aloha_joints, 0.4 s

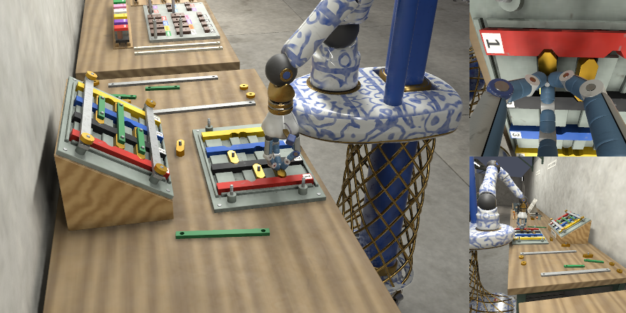R joints -93 42 -52 122 53 43 34, 298 299 50, -2 1 -100, 88 -48 -2, 2, tips 0 -10 146, 8 4 146, -7 4 146. Torso joints 582. Base. Camera 627 1478 784, -15 -85 -51, -98 18 0
[-1.628, 0.737, -0.907, 2.130, 0.929, 0.752, 0.589, 0.02, 0.000, -0.010, 0.146, 0.008, 0.004, 0.146, -0.007, 0.004, 0.146, 0.582, 0.000, 0.000, 0.000]

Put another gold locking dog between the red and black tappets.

[-1.624, 0.743, -0.900, 2.131, 0.937, 0.747, 0.582, 0.00, 0.000, 0.003, 0.139, -0.006, -0.007, 0.136, 0.006, -0.004, 0.137, 0.582, 0.000, 0.000, 0.000]
